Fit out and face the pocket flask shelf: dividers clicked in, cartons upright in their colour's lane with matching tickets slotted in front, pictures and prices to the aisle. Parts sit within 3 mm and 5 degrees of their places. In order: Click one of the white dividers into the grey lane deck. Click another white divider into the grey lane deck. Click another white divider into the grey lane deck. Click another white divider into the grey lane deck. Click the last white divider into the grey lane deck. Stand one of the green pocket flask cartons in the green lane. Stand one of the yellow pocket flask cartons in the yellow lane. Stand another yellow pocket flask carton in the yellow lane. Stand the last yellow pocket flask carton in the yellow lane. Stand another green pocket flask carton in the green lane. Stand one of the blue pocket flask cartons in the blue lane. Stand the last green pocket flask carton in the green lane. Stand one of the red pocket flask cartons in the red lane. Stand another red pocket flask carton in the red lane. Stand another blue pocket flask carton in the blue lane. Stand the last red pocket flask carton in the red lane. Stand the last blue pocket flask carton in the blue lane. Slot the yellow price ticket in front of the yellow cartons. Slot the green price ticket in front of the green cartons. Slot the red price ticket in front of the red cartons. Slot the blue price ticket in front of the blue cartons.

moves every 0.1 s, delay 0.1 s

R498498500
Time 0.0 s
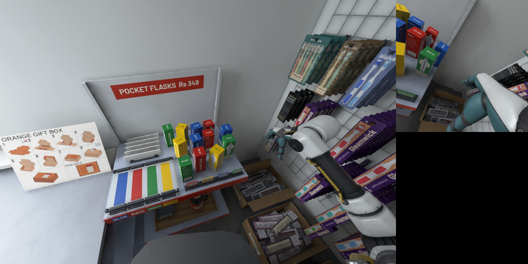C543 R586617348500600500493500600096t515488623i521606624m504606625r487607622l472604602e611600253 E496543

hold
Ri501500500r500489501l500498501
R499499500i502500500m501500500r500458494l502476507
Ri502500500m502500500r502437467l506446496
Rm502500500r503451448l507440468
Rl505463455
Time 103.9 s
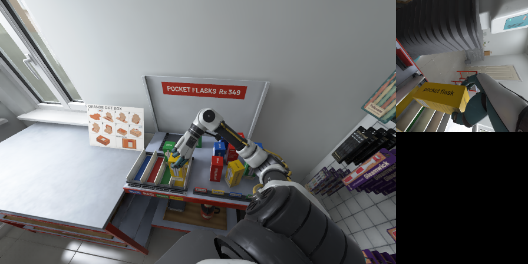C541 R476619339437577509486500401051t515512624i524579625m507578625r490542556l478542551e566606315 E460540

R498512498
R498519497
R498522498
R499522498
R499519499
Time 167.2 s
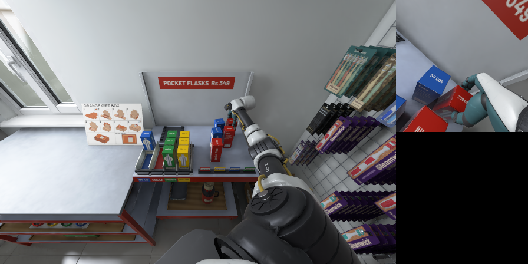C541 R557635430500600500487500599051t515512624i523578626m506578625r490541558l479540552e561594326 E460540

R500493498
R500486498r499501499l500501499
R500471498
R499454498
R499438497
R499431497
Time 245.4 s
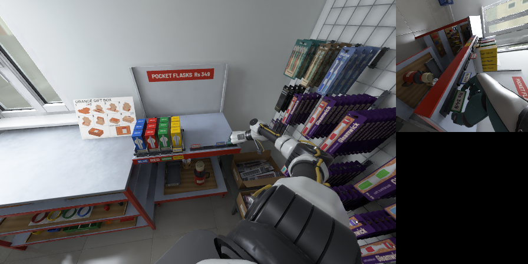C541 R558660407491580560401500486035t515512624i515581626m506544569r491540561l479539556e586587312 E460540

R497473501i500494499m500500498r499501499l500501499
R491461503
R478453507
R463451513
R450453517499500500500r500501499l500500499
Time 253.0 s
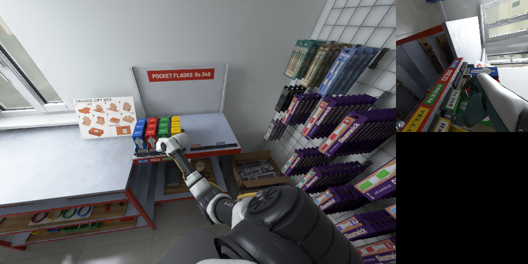C541 R449655388492578562401500487039t515509625i515584625m506543574r490540566l478539559e514628295 E460540

R544478499l501500500
R559487503
R566494507
R564500513499499501500
R561504517498499500500
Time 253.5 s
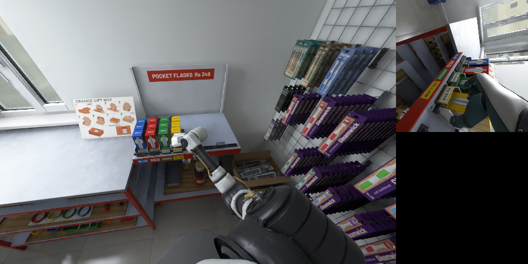C541 R474648390492578562401500487046t515505625i515589625m506543574r490541566l479539559e538628300 E460540

R551505519
R540505518499500500500
R526505513
R515505507
R506504503
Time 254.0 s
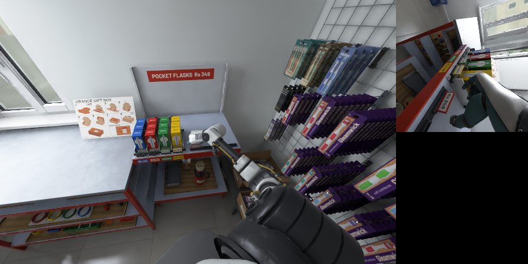C541 R495651398491580560401500486046t515504625i515589625m506543574r490541566l479539559e562616306 E460540

hold
hold
hold
R499506499
R499513499t500504500i500494500
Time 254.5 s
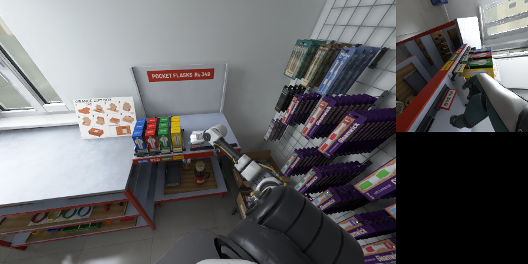C541 R496653399491580560401500486046t515504625i515589625m506543574r490541566l479539559e562616306 E460540

R499516498
R499513498500501499500t500504500i500494500
R499509499t500503500i500495500
R499506499t500503500i500495500
Rt500503500i500495500
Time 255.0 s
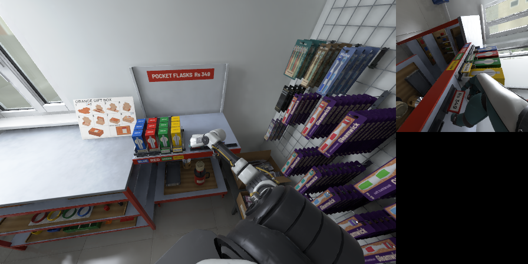C541 R496660399492580560401500487038t515509625i515581625m506543574r490541566l479539559e559619305 E460540

Rt500501500i500498500
Rt501505500i501495500m500500498r500500498l500500498
Rm500500497r500500497
Rt501506500i501494500m500500497r500500497l500500497
Rm500500497r500500497
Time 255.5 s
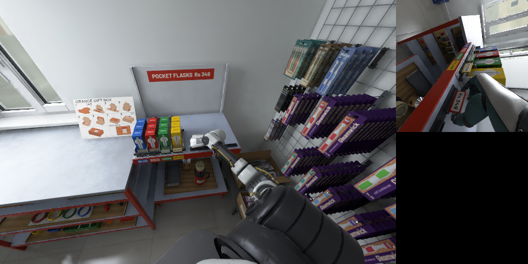C541 R496660399492580560401500487036t515510625i515580625m506544572r490540564l479539558e559619305 E460540

Ri500494500m500500497r500500497l501501498
R499495499m500500497r500500497l501501498
R499488499
R498475499m500501498r500501498l500501498
R495460497
R486450493
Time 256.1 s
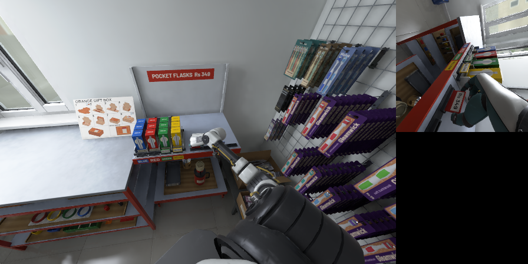C541 R496656399493580560401501487036t515510625i515579626m506544567r490541560l479541554e560618305 E460540

R473446488
R458451483
R447459481
R440473481
R435486482
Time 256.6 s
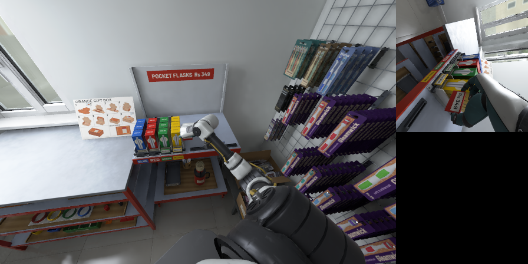C541 R481633393492580560401500487037t515510625i515579626m506545567r490541559l479541553e550619308 E460540

R433495484
R432500487
R433506490
R435516493
R445525495
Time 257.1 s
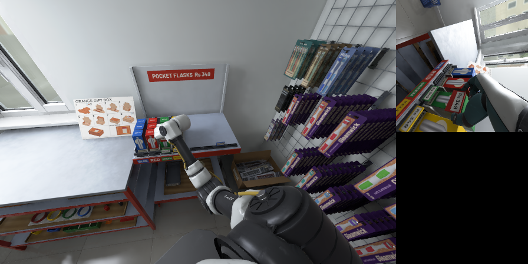C541 R448631387493580559401501487037t515510625i515579626m506545567r490541559l479541553e510624301 E460540

R458533497
R475537498
R489538499
R499532499
R501523499500500501500
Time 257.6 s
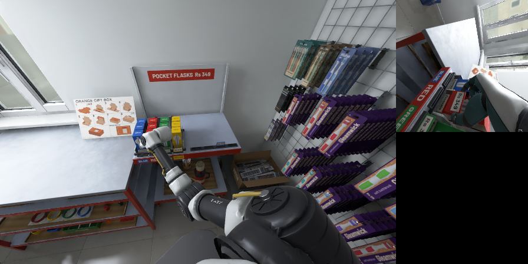C541 R430647386493580559401501487037t515510625i515579626m506545567r490541559l479541553e496621296 E460540

R501512499
hold
hold
hold
R499501498501499496500
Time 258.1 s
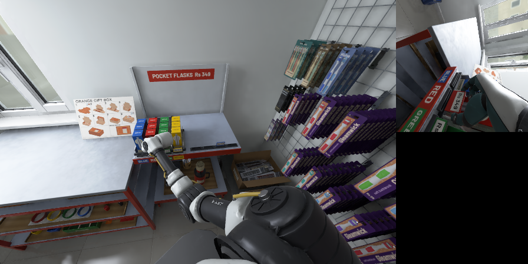C541 R430654386492580559401500487037t515510625i515579626m506545567r490541559l479541553e497622295 E460540

R498504498502498492500
R497504498502499493500
R498503498
R499502499500500500500
R499502498
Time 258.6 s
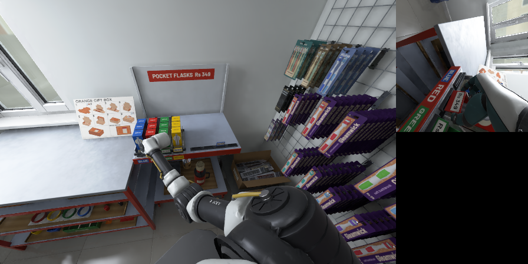C541 R429657385498579561401508485037t515510625i515579626m506545567r490541559l479541553e495621295 E460540

R500502499500500504500
R501501499499500506500
R502500499
R501499499500500502500
R500499498
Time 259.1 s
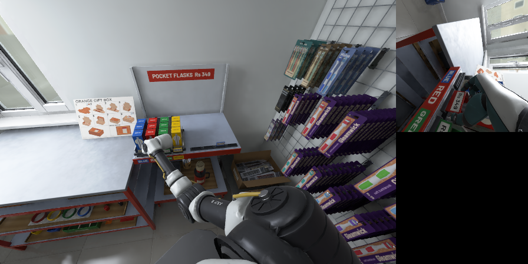C541 R429658385493580560401502485037t515510625i515579626m506545567r490541559l479541553e496622295 E460540

hold
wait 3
R500499499
hold
R500499499
hold
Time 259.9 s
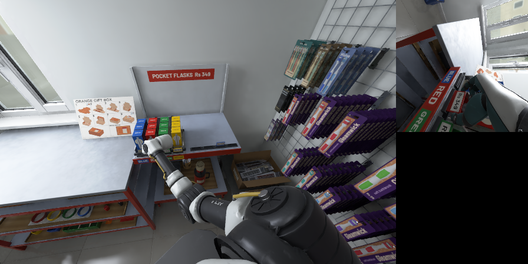C541 R429658385492580560401502485037t515510625i515579626m506545567r490541559l479541553e497622295 E460540

hold
R501500498501500501500
R501502498501500502500
R501503498
R500502499t500505500i501495500
Rt500502500i500498500
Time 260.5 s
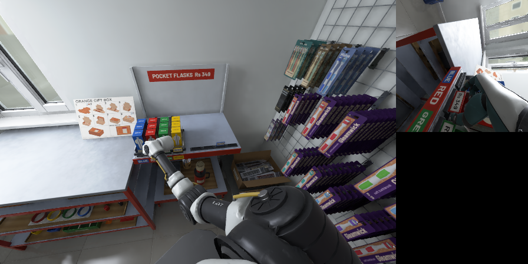C541 R429660385491579561401500485037t515510625i515579626m506545567r490541559l479541553e498623294 E460540

R499499499t500499500i500501500
Rt500497500i500503500
Rt500497500i500503500
hold
Rt500501500i500503500m500499503r500500502l500499502
Rt500502500m500499505l500498503
